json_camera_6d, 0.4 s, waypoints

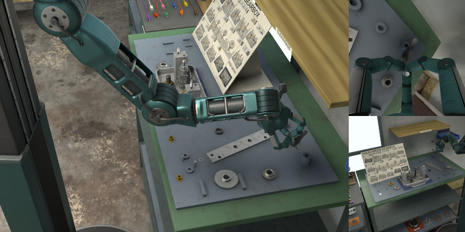R 338 62 1360, 60 55 59, 38 45 -81, 7, tips 0 -13 136, 9 5 135, -11 6 136. Base. Camera 1941, -1 -75 -66
{"arm": {"position": [0.338, 0.062, 1.360], "rotation": [0.706, -0.707, -0.055, 0.384, 0.447, -0.808], "gripper": 0.007, "thumb": [0.000, -0.013, 0.136], "index": [0.009, 0.005, 0.135], "middle": [-0.011, 0.006, 0.136]}, "base": [0.000, 0.000, 0.000]}

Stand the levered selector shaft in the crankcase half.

{"arm": {"position": [0.327, 0.010, 1.333], "rotation": [0.413, -0.897, 0.160, 0.519, 0.088, -0.850], "gripper": 0.000, "thumb": [0.000, -0.001, 0.127], "index": [-0.003, -0.002, 0.125], "middle": [0.004, -0.005, 0.121]}, "base": [0.000, 0.000, 0.000]}
